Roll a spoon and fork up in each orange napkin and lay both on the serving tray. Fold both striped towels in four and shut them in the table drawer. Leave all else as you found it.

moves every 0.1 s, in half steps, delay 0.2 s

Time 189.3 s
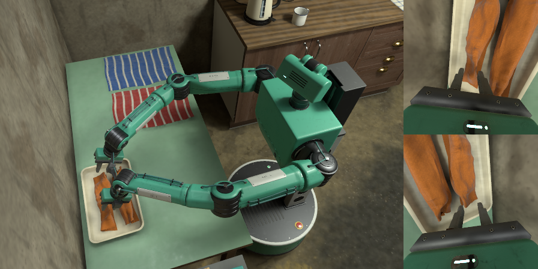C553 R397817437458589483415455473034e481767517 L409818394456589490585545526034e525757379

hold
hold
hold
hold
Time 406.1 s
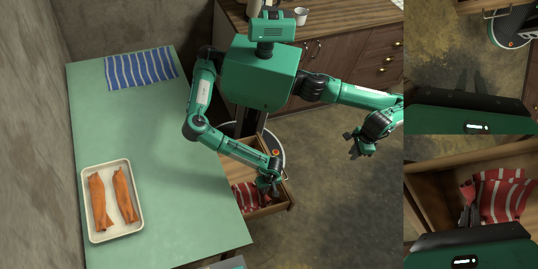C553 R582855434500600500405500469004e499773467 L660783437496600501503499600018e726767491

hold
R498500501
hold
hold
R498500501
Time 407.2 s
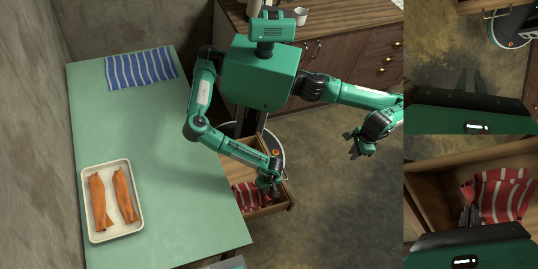C553 R582856434500600500405500469004e499774467 L660783437496600501503499600018e726767491

R504510505500500500505
R504506505
R506504504500500500510
R509500505
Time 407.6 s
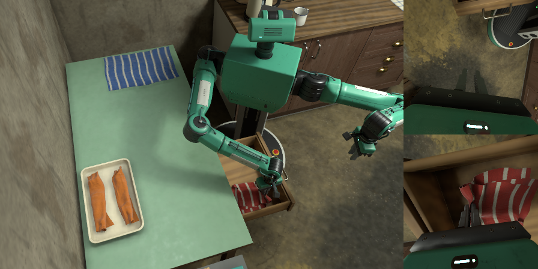C553 R583858434500600500405500469008e500775467 L660783438496600501503499600018e726767491

R511498504500500500511
R511498506
R510498507499500498507
R507500506
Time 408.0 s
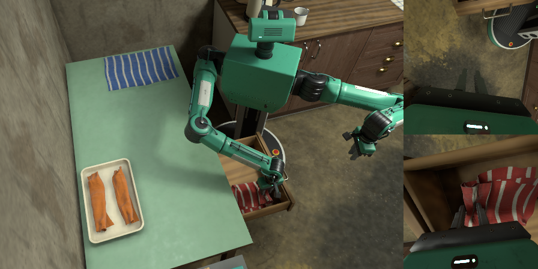C553 R585858435500600500405500469029e502776467 L660783437496600501503499600018e726767491

R506498504
hold
hold
hold
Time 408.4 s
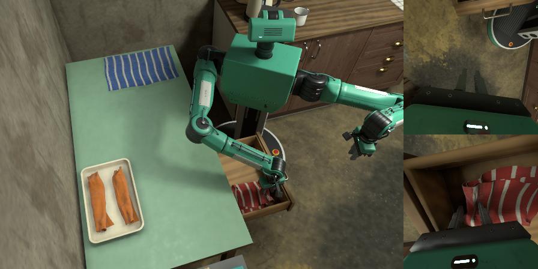C553 R587858435500600500405500469036e503776466 L660783437496600501503499600018e726767491

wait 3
R499496503
Re508494499
hold
hold
R499478503
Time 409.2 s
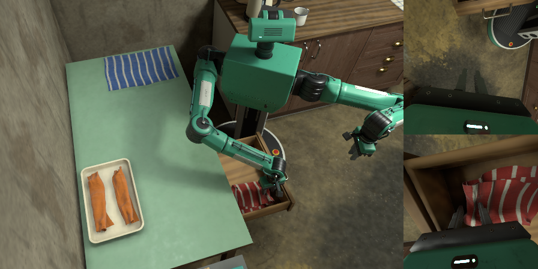C553 R587858435500600500405500469036e503776466 L660783437496600501503499600018e726767491

R499454503
R498440501e499462498
R496442502e499464498
R494444501
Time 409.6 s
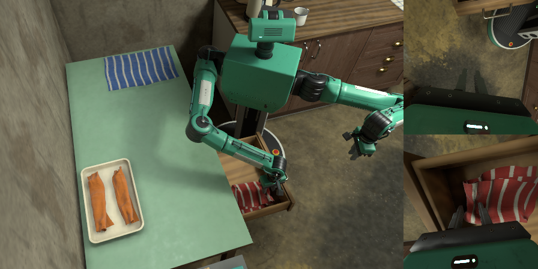C553 R587852436500600500405500469036e502771466 L660783437496600501503499600018e726767491

R491448500
R485448496
R479450496
R469450494
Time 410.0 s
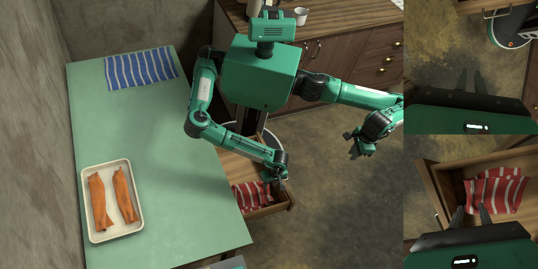C553 R586841435500600500405500469036e499765467 L660783437496600501503499600018e726767491

R464448492
R462448493e471470508
R464446492e475466509
R466450493
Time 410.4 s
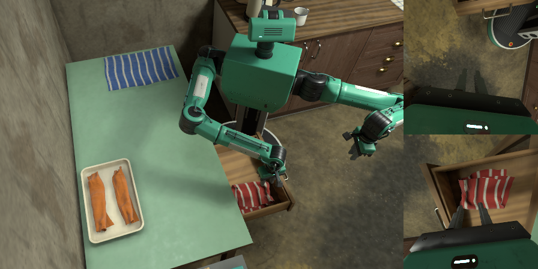C553 R579831433500600500405500469036e493759468 L660783437496600501503499600018e726767491

R469456494
R479472496
R491488500
hold
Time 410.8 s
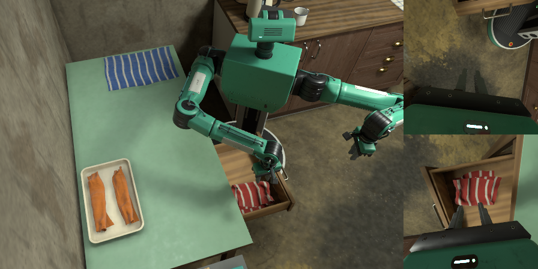C553 R573821431500600500405500469036e488754470 L660783438496600501503499600018e726767491

hold
hold
R479480516500504500500 L479500496500494500503
R459464531500506500500 L458504490500488500500
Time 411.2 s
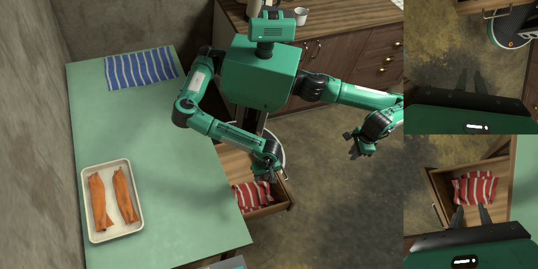C553 R572821431500600500405500469036e488754470 L660783437496600501503499600018e726767491

R447454539500508500500 L443506486500484500500
R449456538500508500500 L438506484500484500500
R451460537500508500500e452472525 L435508481500482500500
R452468534500508500500 L429510479500480500500
